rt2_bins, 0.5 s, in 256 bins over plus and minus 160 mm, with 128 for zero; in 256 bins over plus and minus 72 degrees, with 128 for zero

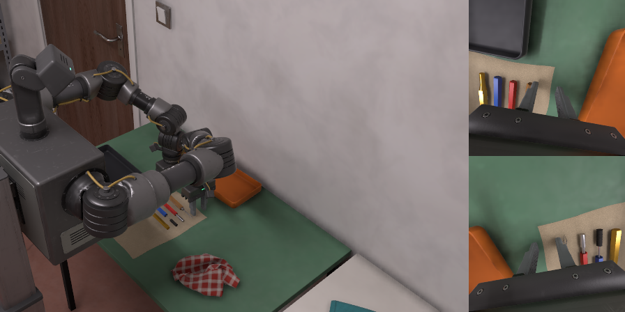R 546 -44 799, 0 -1 -100, -100 5 0, 34. L 552 99 806, 0 0 -100, 100 -6 0, 34. Base. Camera -439 -1146 2182, 57 55 -61, 72 -69 5

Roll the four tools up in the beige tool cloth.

0 125 128 124 128 128 128 236 126 128 124 128 128 129 235 128 128 128
